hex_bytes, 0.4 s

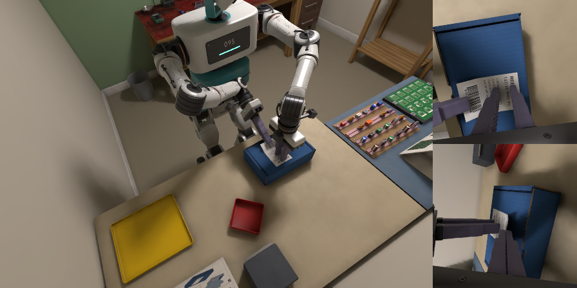R 136 729 534, 42 50 -76, -24 86 44, 0. L 177 737 467, 0 100 -1, 48 -1 -88, 22. Base. Camera 824, -8 80 59, 99 10 0

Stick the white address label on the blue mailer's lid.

800800800800800800E62800800800800800800D3C800800800
